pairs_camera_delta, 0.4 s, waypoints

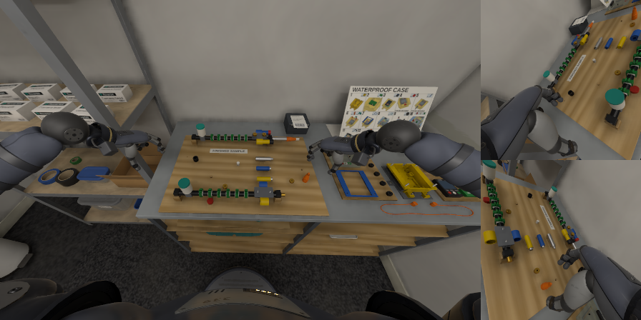R 282 14 563, 0 64 77, -61 -61 51, 63, tips 15 8 125, 23 86 126, 6 85 126, -10 40 66, -22 39 60. L -316 -7 556, 0 64 77, -53 65 -54, 80, tips 15 1 124, 24 -94 125, 6 -94 126, -10 -40 66, -22 -39 60. Base. Head 2 50. Camera 632, 0 -64 -77

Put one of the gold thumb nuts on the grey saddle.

R: position x=-12 y=+10 z=+26 rotation rx=+0.0 ry=-6.0 rz=-7.2 grip=-28 thumb thumb_x=+0 thumb_y=+16 thumb_z=+0 index index_x=+0 index_y=-11 index_z=+0 middle middle_x=+0 middle_y=-13 middle_z=+0 ring ring_x=+0 ring_y=+0 ring_z=-1 little little_x=+1 little_y=+0 little_z=-1 | L: position x=+0 y=+0 z=+0 rotation rx=+0.1 ry=+0.2 rz=+0.4 thumb thumb_x=+0 thumb_y=+0 thumb_z=+0 index index_x=+0 index_y=-1 index_z=+0 middle middle_x=+0 middle_y=-1 middle_z=+0 ring ring_x=+0 ring_y=+0 ring_z=+0 little little_x=+0 little_y=+0 little_z=+0 | head pan=+0.1 tilt=+0.0
